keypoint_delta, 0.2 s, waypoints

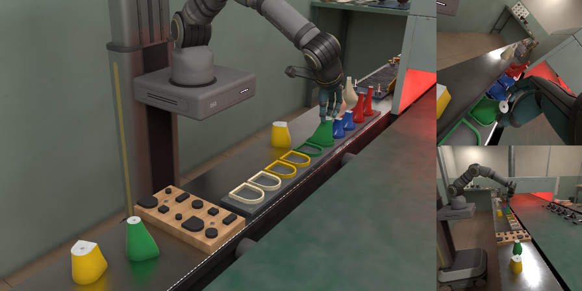R 275 429 1051, -1 100 2, 62 -1 79, 34, tips 12 16 104, 20 63 105, 5 63 105. Base. Camera 1277, 0 44 90, 100 0 0

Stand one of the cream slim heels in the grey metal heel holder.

R510456523495501490505501510t500495500i500505500m500505500 B500500500
